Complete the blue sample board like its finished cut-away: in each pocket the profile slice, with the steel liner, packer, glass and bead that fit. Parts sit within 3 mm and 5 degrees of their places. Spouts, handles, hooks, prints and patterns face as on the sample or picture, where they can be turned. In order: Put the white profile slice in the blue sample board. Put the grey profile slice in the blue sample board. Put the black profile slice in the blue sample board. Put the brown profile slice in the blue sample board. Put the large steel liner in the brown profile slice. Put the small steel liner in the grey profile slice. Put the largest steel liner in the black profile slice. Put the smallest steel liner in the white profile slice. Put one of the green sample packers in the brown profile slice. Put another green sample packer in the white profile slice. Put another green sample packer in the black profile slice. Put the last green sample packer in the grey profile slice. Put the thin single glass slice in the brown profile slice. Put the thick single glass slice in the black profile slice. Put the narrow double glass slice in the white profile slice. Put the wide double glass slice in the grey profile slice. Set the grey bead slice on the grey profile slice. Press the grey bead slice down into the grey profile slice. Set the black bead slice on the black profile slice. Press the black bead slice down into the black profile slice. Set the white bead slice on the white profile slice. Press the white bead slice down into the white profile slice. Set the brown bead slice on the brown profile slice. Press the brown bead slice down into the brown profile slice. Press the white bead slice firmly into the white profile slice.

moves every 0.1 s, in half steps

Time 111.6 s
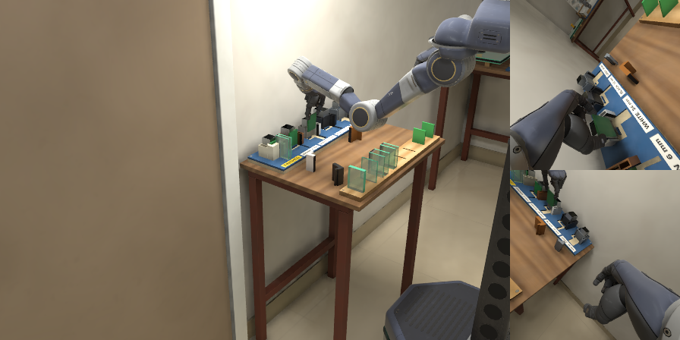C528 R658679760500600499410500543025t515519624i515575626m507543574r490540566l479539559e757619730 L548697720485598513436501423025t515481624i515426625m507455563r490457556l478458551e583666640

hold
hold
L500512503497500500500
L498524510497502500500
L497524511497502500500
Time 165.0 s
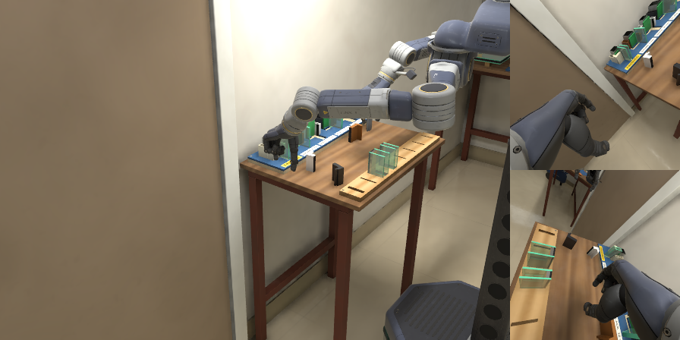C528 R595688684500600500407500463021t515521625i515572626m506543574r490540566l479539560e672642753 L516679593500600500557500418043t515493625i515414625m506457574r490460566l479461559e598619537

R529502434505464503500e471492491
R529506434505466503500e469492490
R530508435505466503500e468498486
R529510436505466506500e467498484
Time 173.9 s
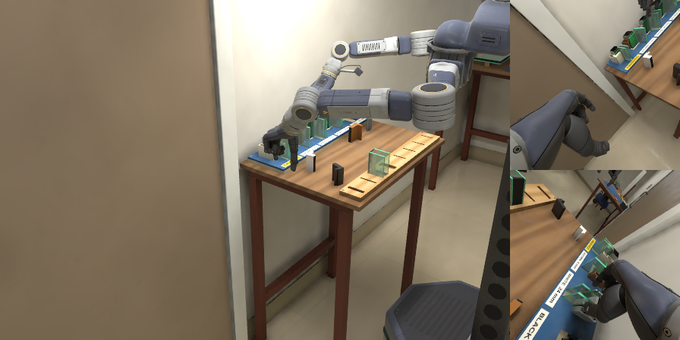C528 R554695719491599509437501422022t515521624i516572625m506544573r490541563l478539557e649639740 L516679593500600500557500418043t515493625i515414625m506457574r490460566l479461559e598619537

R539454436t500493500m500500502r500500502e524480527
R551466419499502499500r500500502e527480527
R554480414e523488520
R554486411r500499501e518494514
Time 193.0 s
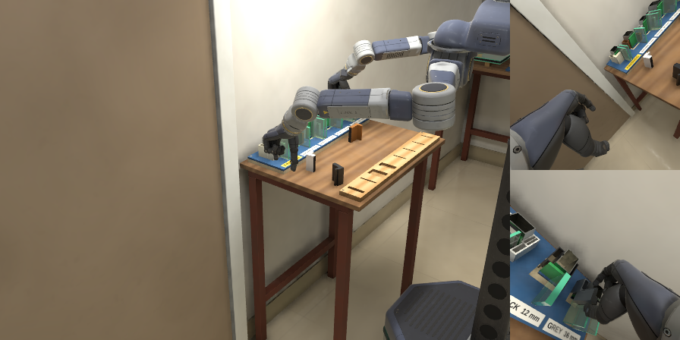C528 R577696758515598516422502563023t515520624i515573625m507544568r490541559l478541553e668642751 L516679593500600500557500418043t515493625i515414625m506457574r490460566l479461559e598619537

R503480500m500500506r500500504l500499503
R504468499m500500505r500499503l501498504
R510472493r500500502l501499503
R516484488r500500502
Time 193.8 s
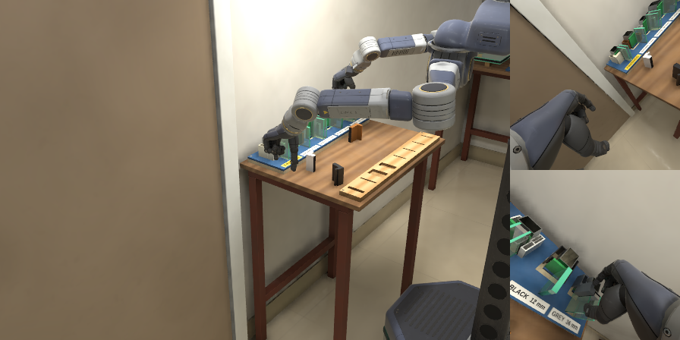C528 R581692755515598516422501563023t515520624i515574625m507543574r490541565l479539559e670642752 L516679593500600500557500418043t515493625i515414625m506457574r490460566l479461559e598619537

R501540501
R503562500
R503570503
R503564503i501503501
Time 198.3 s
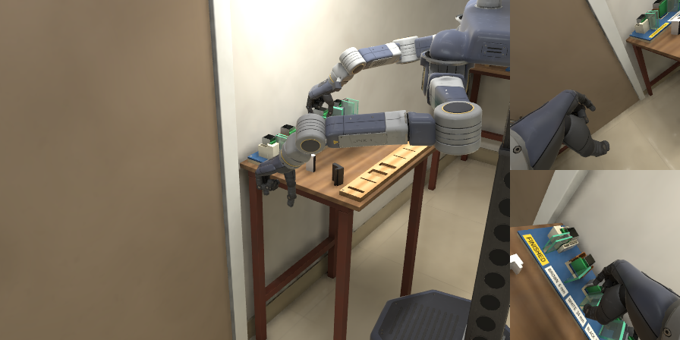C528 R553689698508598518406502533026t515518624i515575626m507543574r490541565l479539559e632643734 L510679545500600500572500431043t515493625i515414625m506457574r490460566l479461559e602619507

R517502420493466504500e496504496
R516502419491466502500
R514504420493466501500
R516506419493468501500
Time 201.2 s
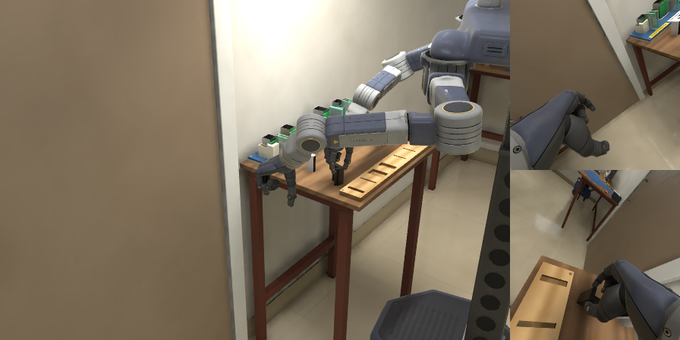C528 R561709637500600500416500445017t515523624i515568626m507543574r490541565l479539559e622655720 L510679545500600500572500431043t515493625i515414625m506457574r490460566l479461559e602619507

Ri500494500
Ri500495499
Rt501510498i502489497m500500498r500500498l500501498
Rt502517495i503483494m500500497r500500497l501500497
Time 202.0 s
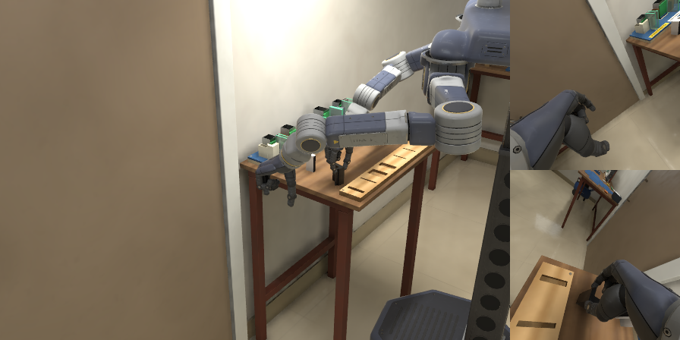C528 R561709637500600500416500445014t515525624i516565625m507544570r490541561l479540555e622655720 L510679545500600500572500431043t515493625i515414625m506457574r490460566l479461559e602619507

Rm500500497r500501497l500500498
hold
Rm500500497r500501497l500500498
hold
R501486501501504501500m500500497r500501498l500501498
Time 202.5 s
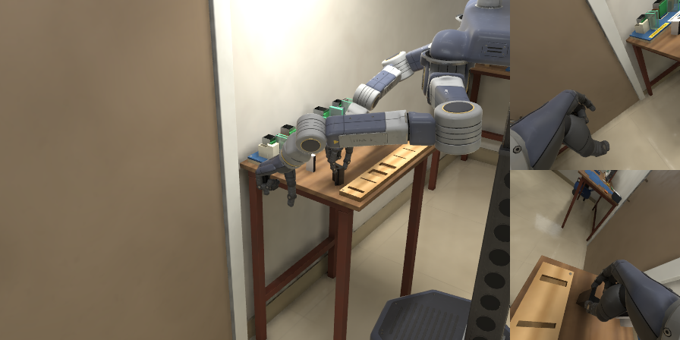C528 R561709637500600500416500446014t515525624i516565625m507544565r490542557l479540552e622655720 L510679545500600500572500431043t515493625i515414625m506457574r490460566l479461559e602619507

R503466506503512503500
R503444521505520503500e492480509
R502432544508528503500m500501499r499501499l500501499e493470517
R499430562508534503500
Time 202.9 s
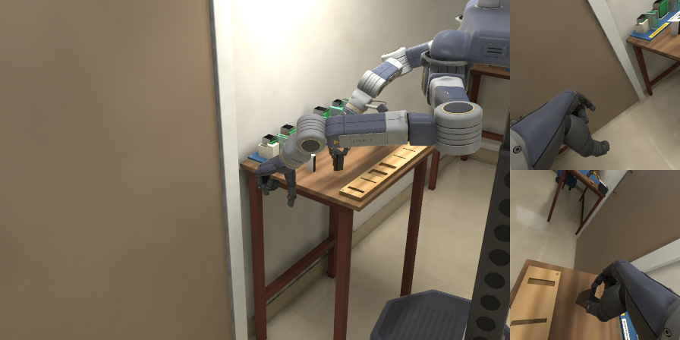C528 R561697644498600505408500461014t515525624i516565625m507544563r490543556l478541551e621651722 L510679545500600500572500431043t515493625i515414625m506457574r490460566l479461559e602619507

R499440576508534503500
R498452585511534503500
R498460591513534502500e517474528
R499468592511534501500e520476528
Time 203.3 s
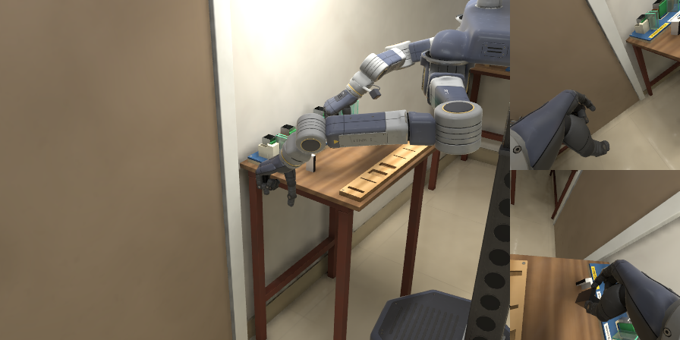C528 R560686663498599513401500486014t515525624i516565625m507545563r489543556l478542551e625646728 L510679545500600500572500431043t515493625i515414625m506457574r490460566l479461559e602619507

R496474595511534501500e521478527
R498478596510532499500e523480525
R496482598510532499500e523482522
R496486598510534499500e522488518
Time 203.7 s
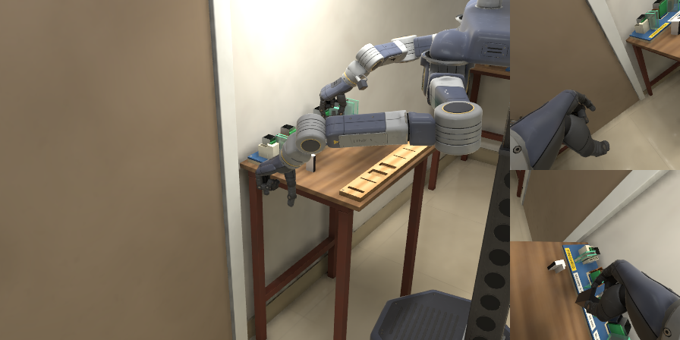C528 R559682684502598520401500511014t515525624i516565625m507545563r489543556l478542551e631642734 L510679545500600500572500431043t515493625i515414625m506457574r490460566l479461559e602619507

R496488598511534498500t503520494e518486517
R496492598511534498500e515484514
R496496598511534498500e514486512
R496498598510534496500e512488511
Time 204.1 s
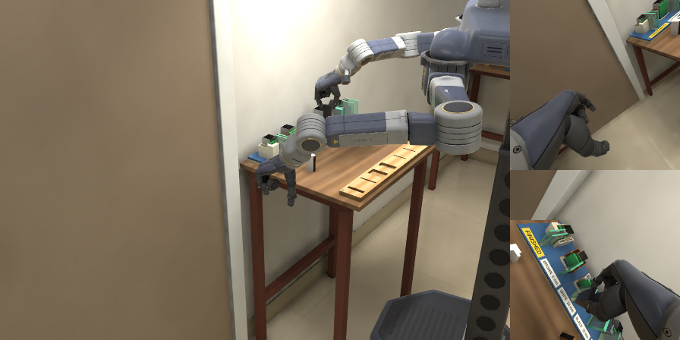C528 R558681705510596526407500536014t516526624i516565626m507545563r489543556l478542551e635639737 L510679545500600500572500431043t515493625i515414625m506457574r490460566l479461559e602619507

R497502599510532496500e509490508
R497506599510532496500e504490504
R496512598510534496500
R497520583507530496500
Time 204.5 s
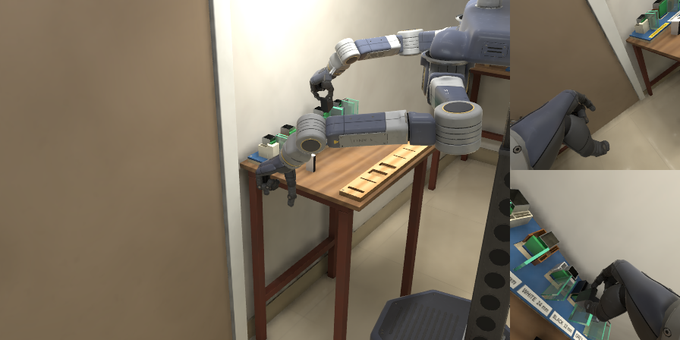C528 R557683727520594528419500558014t516526624i516565626m507545563r489543556l478542551e636638738 L510679545500600500572500431043t515493625i515414625m506457574r490460566l479461559e602619507

R498532555504520496500
R500532530506512497500
R501524510
R503514500
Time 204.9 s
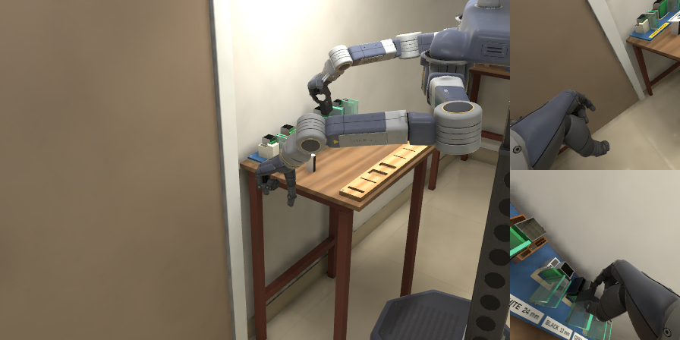C528 R557689732524593529423500564014t516526624i516565626m507545563r489543556l478542551e635640737 L510679545500600500572500431043t515493625i515414625m506457574r490460566l479461559e602619507

hold
R503500500
hold
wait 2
R501510504504500496500
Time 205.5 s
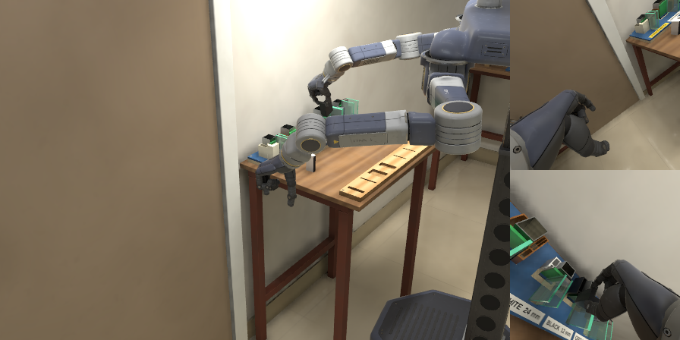C528 R557690732524593529423500564014t516526624i516565626m507545563r489543556l478542551e636641737 L510679545500600500572500431043t515493625i515414625m506457574r490460566l479461559e602619507

R501522510508498491500
R502524509506498492500e490498495
R505520506
R504510502
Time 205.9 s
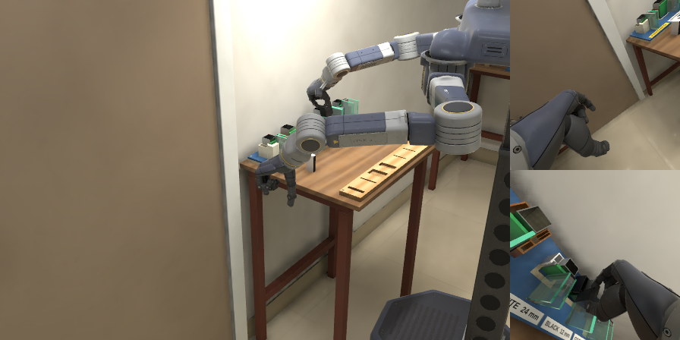C528 R557694734528590533423501563014t516526624i516565626m507545563r489543556l478542551e634641736 L510679545500600500572500431043t515493625i515414625m506457574r490460566l479461559e602619507

R504504502
R501502499
R500502497
R499502496
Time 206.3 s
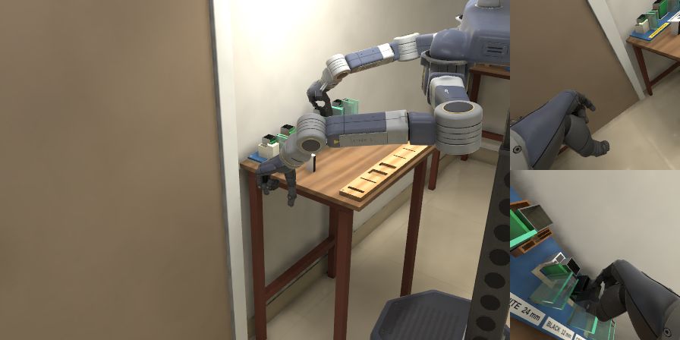C528 R557695734528590533423501563014t516526624i516565626m507545563r489543556l478542551e634641736 L510679545500600500572500431043t515493625i515414625m506457574r490460566l479461559e602619507

R501500499497500503500
R508498506490500509500
R515496514479500519500
R517494519473500521500
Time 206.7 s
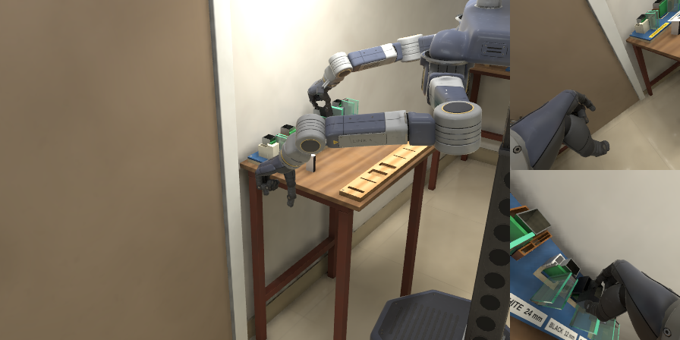C528 R557695734522594526423501563014t516526624i516565626m507545563r489543556l478542551e639643738 L510679545500600500572500431043t515493625i515414625m506457574r490460566l479461559e602619507

R517494519473500521500
R517500519473500521500e563518513
R515504519476500521500
R509510513485500513500
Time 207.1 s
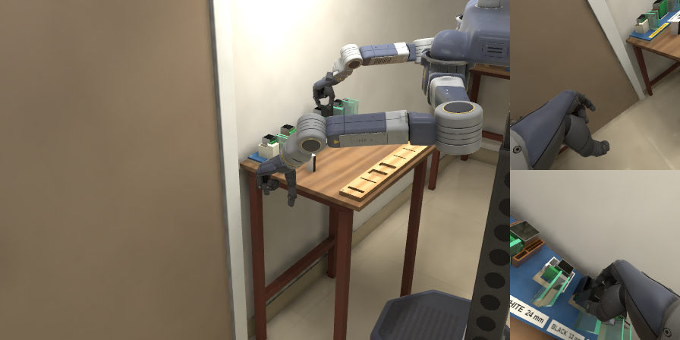C528 R560695737506600507422500563014t516525624i516565625m507545563r489543556l478542551e653648740 L511679545500600500572500431043t515493625i515414625m506457574r490460566l479461559e602619507

R504514507
R503512503
hold
hold
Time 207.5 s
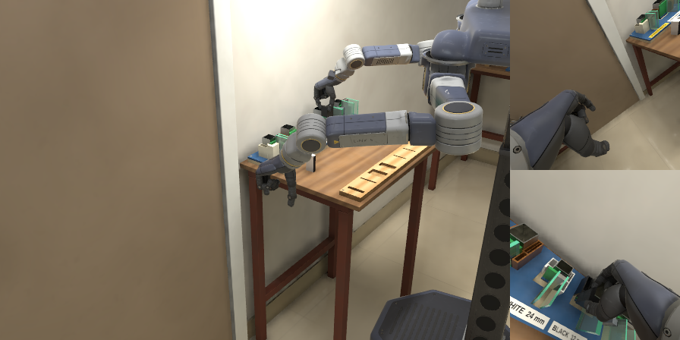C528 R560696738504600505422500563014t516525624i516565625m507545563r489543556l478542551e655649740 L511679545500600500572500431043t515493625i515414625m506457574r490460566l479461559e602619507

R503508503
Rt501514497i501486496
R503504503t500505499i500495499
R501502501t500499500i500501500
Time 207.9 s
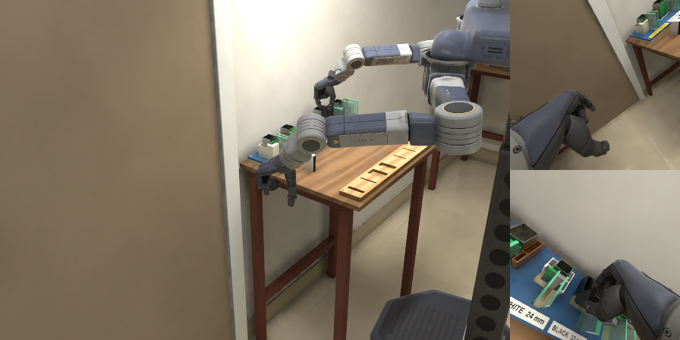C528 R560696738504600504422500563015t516525624i515565625m507545563r489543556l478542551e655649740 L511679545500600500572500431043t515493625i515414625m506457574r490460566l479461559e602619507

R501502501t500498500i501502500
Rt500497500i501504500
Rt500497500i500504500
Rt500496500i500507500m500499505r500498504l500498504
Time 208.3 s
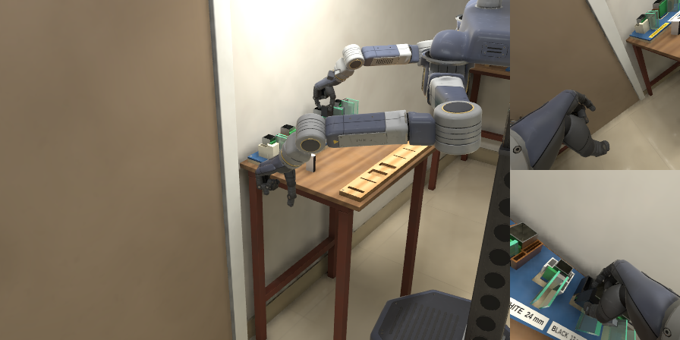C528 R560696738505600505423501563020t516521624i516569625m507545563r489543556l478542551e655649740 L510679545500600500572500431043t515493625i515414625m506457574r490460566l479461559e602619507

Rt499498500i499505500m500500506r500499503l500499503
R503496500m500500506r500498507l501498506
R503484500t499501500m499500506r500500504l501499503
R504470499m499499505r500500504l501500502
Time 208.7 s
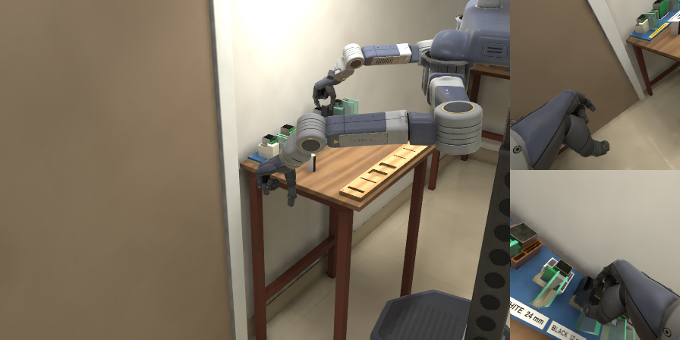C528 R560695738505600505423501563024t515519624i515573625m507544570r490541562l478539556e655648740 L510679545500600500572500431043t515493625i515414625m506457574r490460566l479461559e602619507

R509472495r500500502l500500502
R515482489m500500502r500500502
R519494483r500500502
R521504481r500500502l501500502e508502500
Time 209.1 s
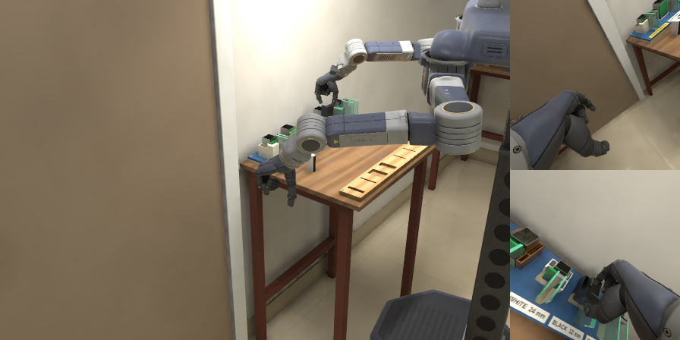C528 R562691736505600505423500563023t515520624i515574625m506543574r490541564l478539558e656648741 L510679545500600500572500431043t515493625i515414625m506457574r490460566l479461559e602619507

R513512488e508502500
R506518497r500499501
R503536500
R501560501
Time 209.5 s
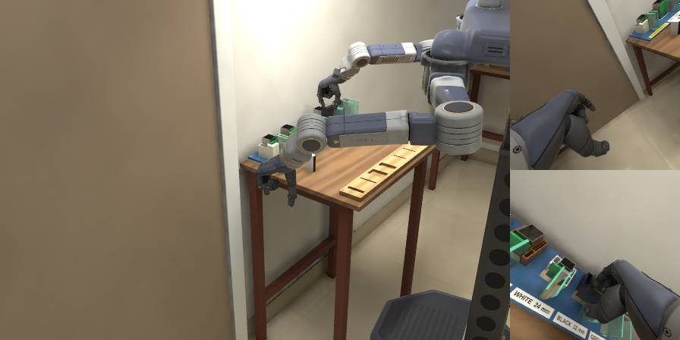C528 R564694734504600505422499563022t515520624i515571625m506543574r490541566l479539559e657649741 L511679545500600500572500431043t515493625i515414625m506457574r490460566l479461559e602619507

R500570503i499503501
R500568503i499505501e501524489
R501548501
Ri500506501
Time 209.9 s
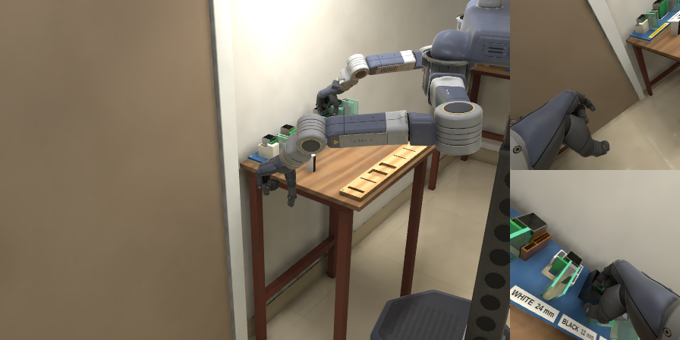C528 R563703735502600506422498563022t515520624i515570624m506543574r490540566l479539559e658653739 L511679545500600500572500431043t515493625i515414625m506457574r490460566l479461559e602619507

hold
Ri500507502
hold
Ri500508502
R504526502495502494500i501508502
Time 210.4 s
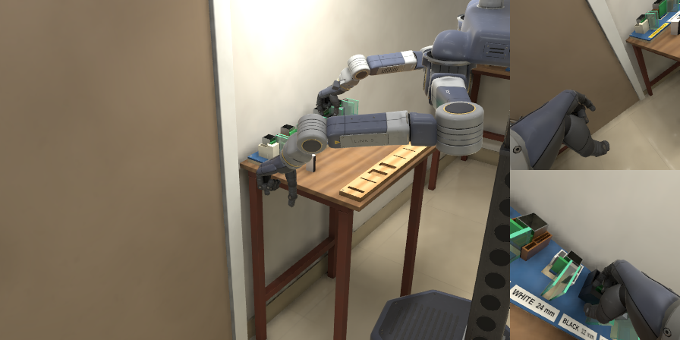C528 R563703734502600507422497563022t515520624i515571625m506543574r490540566l479539559e658653739 L511679545500600500572500431043t515493625i515414625m506457574r490460566l479461559e602619507

R506512500493510495500i501509502
R504494496492518497500
R497470484493526498500i500508501
R490446471494534503500t500498500i500507500e451486496
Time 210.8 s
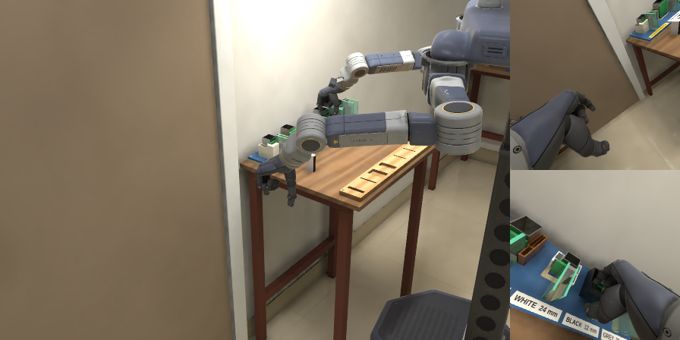C528 R563700733503600503431500572026t515520624i515579627m506543574r490540566l479539559e655654738 L510679546500600500572500431043t515493625i515414625m506457574r490460566l479461559e602619507

R487442455496536504500i500498499e440484492
R487450444496536504500i500495499e433488485
R486460440496536504500
R482468438497536505500
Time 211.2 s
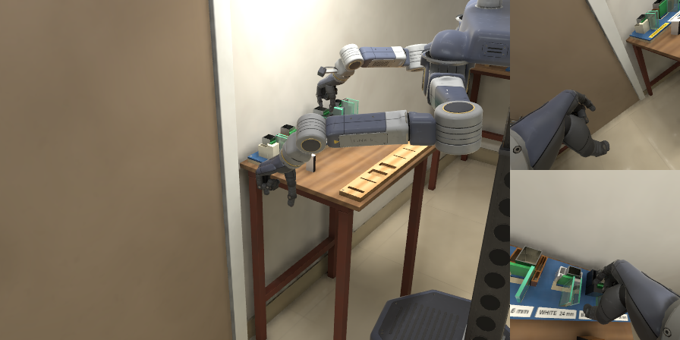C528 R559689721500600499453501588026t515518624i515576626m506544574r490540566l479539559e641651735 L511679545500600500572500431043t515493625i515414625m506457574r490460566l479461559e602619507

R481478437497536505500
R481482434498536504500
R482486432498536504500e429496451
R483490430498536507500e434496447
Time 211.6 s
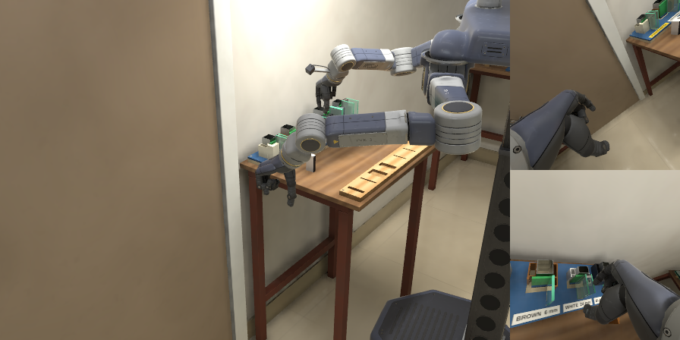C528 R554685707495600498478501598026t515518624i515576625m506544574r490540566l479539559e625651725 L510679545500600500572500431043t515493625i515414625m506457574r490460566l479461559e602619507

R483494430498536507500e433480450
R481498431500534506500e430444461
R480502432500536506500e431430459
R481504431501536507500e436438447
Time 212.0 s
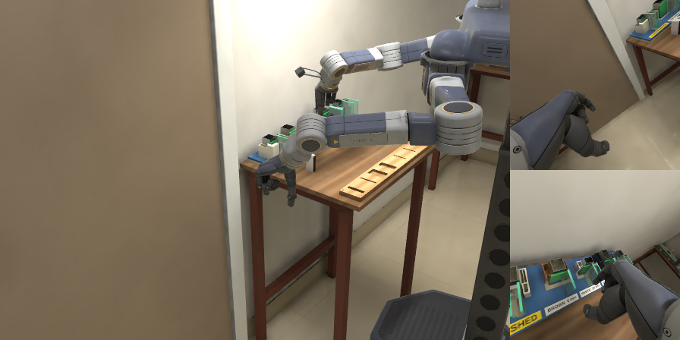C528 R549685692491600500505501600026t515518624i515576625m506544574r490540566l479539559e611642715 L510679545500600500572500431043t515493625i515414625m506457574r490460566l479461559e602619507

R483508430501536507500e443452436
R482514432501536507500e452470428
R482522435501536507500e460490420
R484528437501536507500e468504413
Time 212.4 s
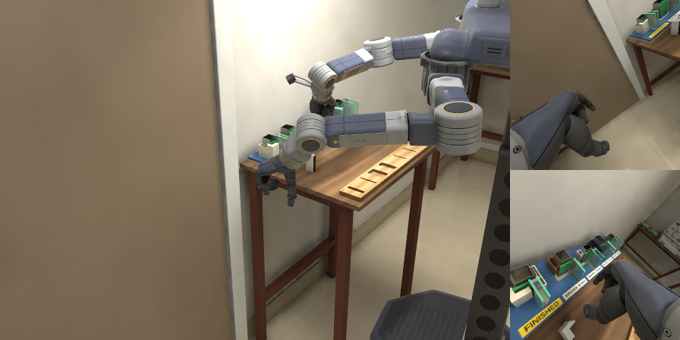C528 R545688677486599505532500595026t515518624i515576625m506544574r490540566l479539559e600635700 L510679545500600500572500431043t515493625i515414625m506457574r490460566l479461559e602619507

R485538441500536506500e477514411
R487544450503534506500e484518410
R493544466503528506500e491518427
R498538480501522504500e496512447
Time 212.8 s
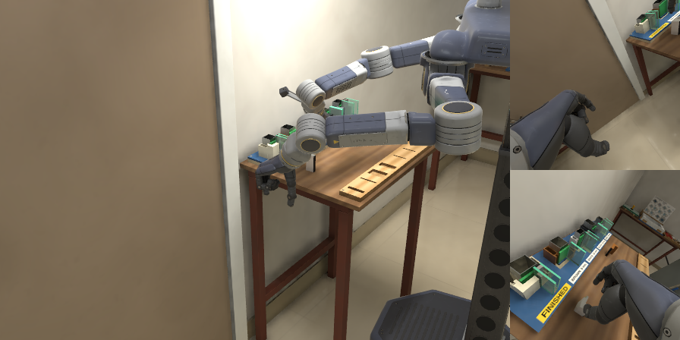C528 R541697666484598510554500584026t515518624i515576625m506544574r490540566l479539559e596639682 L510679545500600500572500431043t515493625i515414625m506457574r490460566l479461559e602619507

R502526493500516503500
R501516499500508503500
hold
R503502500500500500500
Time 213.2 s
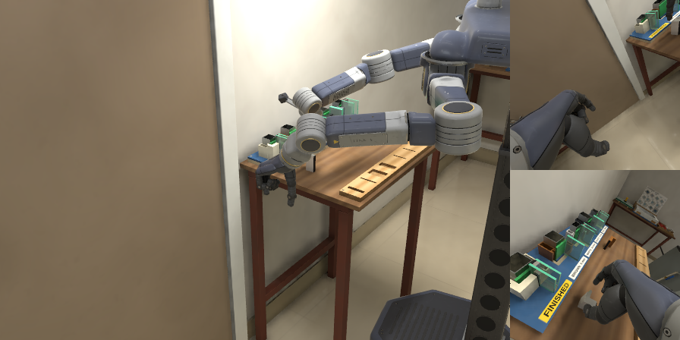C528 R541702665483598512561501580026t515518624i515576625m506544574r490540566l479539559e596640678 L510679545500600500572500431043t515493625i515414625m506457574r490460566l479461559e602619507

hold
hold
hold
R504512502501502501500
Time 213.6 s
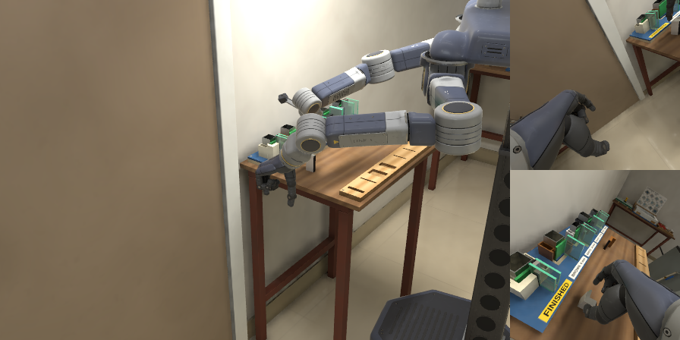C528 R541702665484598512561500580026t515518624i515576625m506544574r490540566l479539559e596640678 L510679545500600500572500431043t515493625i515414625m506457574r490460566l479461559e602619507

R507526502503502500500
R507530502t500505499i500495499
R503524503t500503500i499497500
R503516500t500504500i499496500
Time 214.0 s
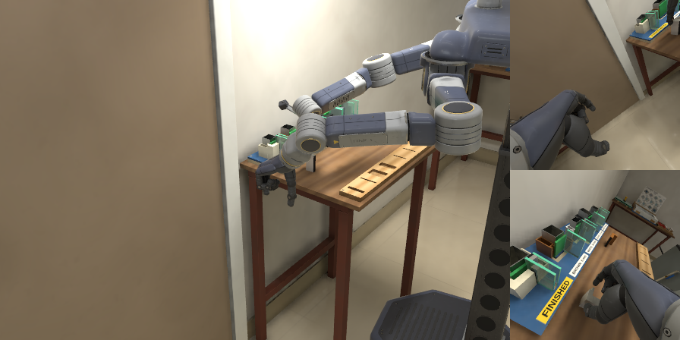C528 R541707665484598513561499579022t515521624i515573625m506543574r490540566l479539559e597642675 L510679545500600500572500431043t515493625i515414625m506457574r490460566l479461559e602619507

R503510500t500503500i500496500
Rt500504500i500495500
Ri500495500
Rt500503500i500496500
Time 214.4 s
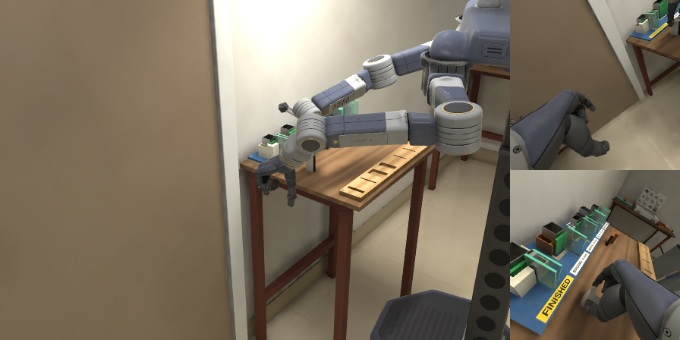C528 R541709665484598513561499579017t515524624i515569625m506543574r490540566l479539559e597643674 L510679545500600500572500431043t515493625i515414625m506457574r490460566l479461559e602619507

Rt500503500i500495500
Ri500497499
Rt501509498i502490498m500500498r500500498l500500498
R504496502500498500500t501516496i502484495m500500497r500500497
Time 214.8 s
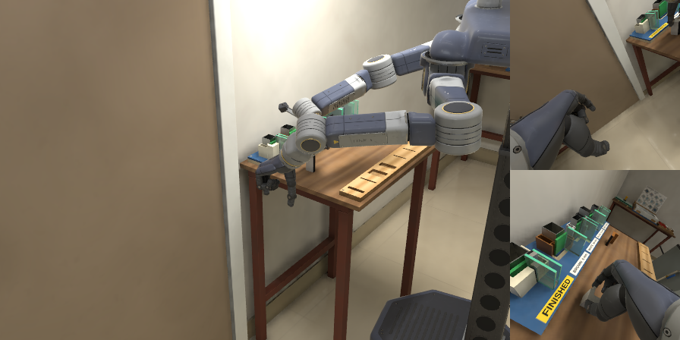C528 R541709665484598513561499579015t515525624i515567625m506543574r490540566l479539559e597643674 L510679545500600500572500431043t515493625i515414625m506457574r490460566l479461559e602619507

R504486502499492499500t501518495i502483495m500500497l501500497
R504472504497484497500t501519495i502482495m500500497r500500497
R502458509496474496500t502518495m500500497r500500497l501501498
R501448513496468493500m500500497l501500498
